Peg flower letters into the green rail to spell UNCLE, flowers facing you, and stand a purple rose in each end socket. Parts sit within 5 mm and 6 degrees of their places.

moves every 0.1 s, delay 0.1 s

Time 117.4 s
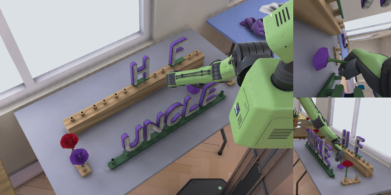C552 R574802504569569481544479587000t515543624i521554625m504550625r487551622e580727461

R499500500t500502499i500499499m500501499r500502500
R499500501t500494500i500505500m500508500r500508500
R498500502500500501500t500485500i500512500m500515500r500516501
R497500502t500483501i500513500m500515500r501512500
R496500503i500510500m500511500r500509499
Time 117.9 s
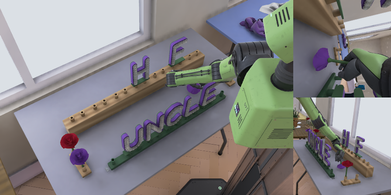C552 R574802504569570481545480587017t515532624i521563625m504563625r487564623e580727461

R495500503500500501500r500505499
R494501505500500501500
R493501506499500502500t500499500
R492501507
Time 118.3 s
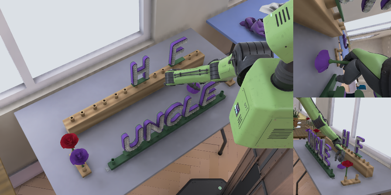C552 R572803506568571480545481587027t515526625i521568625m504568625r487569622e578727461

R490500508499500502500
R491500508499501502500
R491500508499501502500
R492500506499500502500
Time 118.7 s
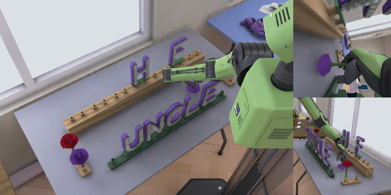C552 R568803509566572479546484587028t515526625i521568625m504568625r487569622e573726462

R494500505
R496500502500500501500
R499500501
hold
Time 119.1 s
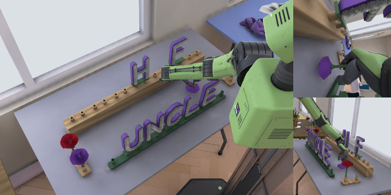C552 R566803511564573478547485587028t515526625i521568625m504568625r487569622e570725463

hold
R499500502498498500500
R498501504495495500500
R496501507493492500500
R495501508491490499500
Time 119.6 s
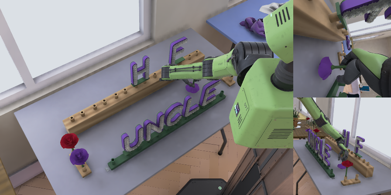C552 R565803512565572478543489590028t515526625i521568625m504568625r487569622e569725463

R496500508492491499500
R497500506494493499500
R498500503
R499500501499499500500
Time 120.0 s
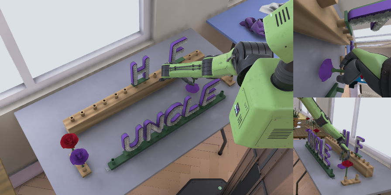C552 R564803515569569478532498595028t515526625i521568625m504568625r487569622e569724464

hold
hold
Rt500505500i500496500m500496500r500496500
Rt500506500m500495500r500495500
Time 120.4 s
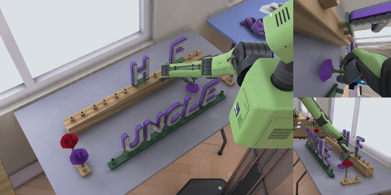C552 R564803515569569478532498595026t515526625i521568625m504568625r487568622e569724464

Rt500506500i500495500r500495500
Rt500505500i500495500m500495500r500495500
Rt500505500i500495500m500495500r500495500
Rt500505500i500495500m500495500r500495500
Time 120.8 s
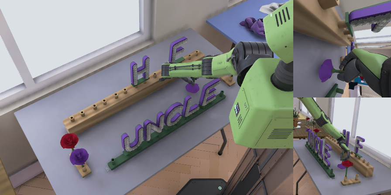C552 R564803515569569478532498595013t515534625i521561625m504561625r487561622e569724464

Rt500505500i500495500m500495500r500495500
Rt500505500i500495500m500495500r500495500
Rt500505500i500495500m500495500r500495500
Rt500503499i500499500m500499500r500495500
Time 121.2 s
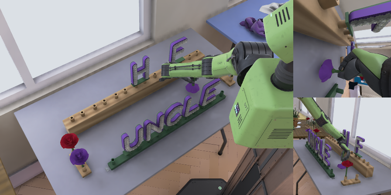C552 R564803515569569478532498595005t515537625i521557626m504557626r487556622e569724464

Rt501507497i500497498m500499498
Rt501512495i499495497m500498498
Rt501513495i499494497m500497498
Rt501511497i499493498
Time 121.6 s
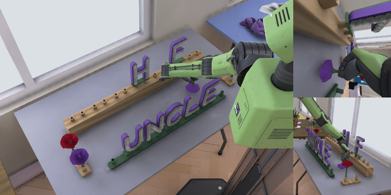C552 R564803515569569478532498595003t515539624i521557625m504557625r487552622e569724464

Rt501508497i500494498
Rt500506498i500495498
hold
Ri500496499
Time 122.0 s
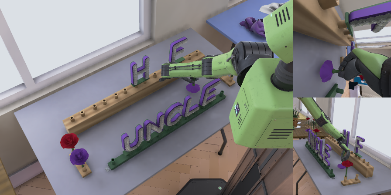C552 R564803515569569478532498595002t515539624i521556625m504557625r487552622e569724464

R498498499502498501500
R496495497505495503500
R495492495508492506500
R495491493509491509500
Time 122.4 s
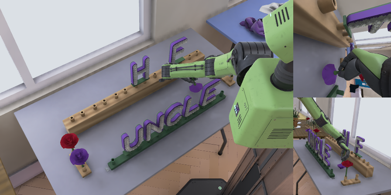C552 R562802515566574487526494596000t516541624i521554625m504557625r487552622e576725465

R495491493509490512500
R496492493508489514500t500506498m501496498
R496494494506489515500t500507498i499497499
R497495496504489515500
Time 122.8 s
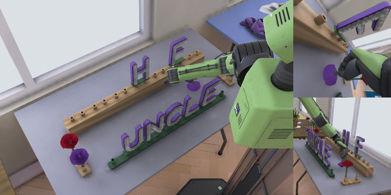C552 R560799513554584503515486598000t516541624i521554625m504557625r487552622e589722467

R497497497503489515500
R498497498501489516500m500495498r500499500
R498499499499489516500
R497500500498489516500
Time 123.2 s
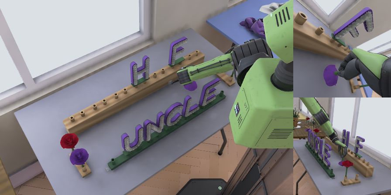C552 R559798512533593514502484599000t516541624i521554625m504556625r487551622e601715471

R497502501496489516500
R496503502494489515500
R496504503492489514500
R495505504491489514500
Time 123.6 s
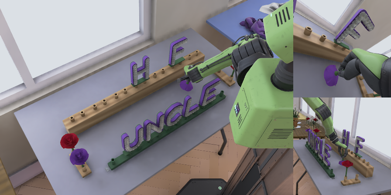C552 R556799513507599510488491599000t516541624i521554625m504556625r487551622e609703478

R495506504489489513500
R493507504488489512500t500508497i500497499
R493509504488490512500
R493510504488490512500
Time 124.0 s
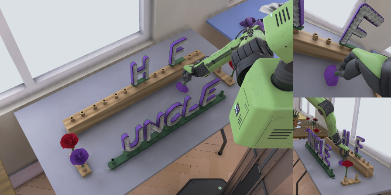C552 R553802514491600496475501597000t516541624i521554625m504556625r487551622e610697480

R494512504489490512500m500495498
R494513503490491512500
R494512501492493511500
R496510499495496509500t498506498i500498499
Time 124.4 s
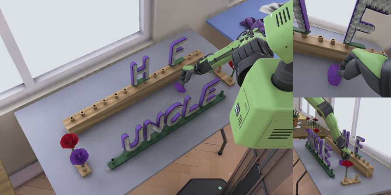C552 R551806515476595480462510592000t517542623i521552624m504556625r487551622e610700479

R497507499497498505500t500507498m500499500
hold
hold
Ri499495498
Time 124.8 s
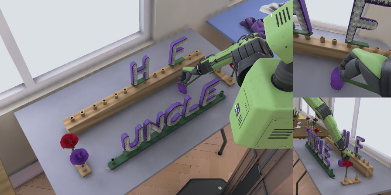C552 R550808515470592476458510590000t515544623i521554625m504551623r487551622e610704477

R500501500
R500498500500500499500t500500499i500500499m500505502r500504500
R500493501501500498500t500489501i500508501m500512502r500512500
R498486501503502494500t500482501i500513501m500511501r500516500
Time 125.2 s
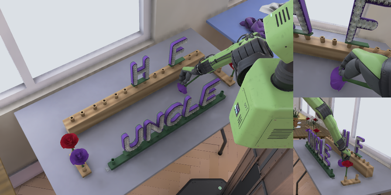C552 R550807515471593476458511590000t515544623i521555624m504554624r487553622e610704477

R497481500507503490500t500483502i500512501m500512501
R497482499510504488500r500508500
R497486498512505489500
R498490497513505489500i500501500
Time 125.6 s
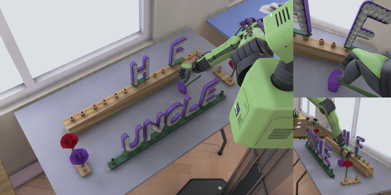C552 R549801516483598487464506593026t515526625i521567625m504568625r487568622e609695482

R498492497514505488500
R499495498514505487500
R499496498512505487500
R499498498510506486500
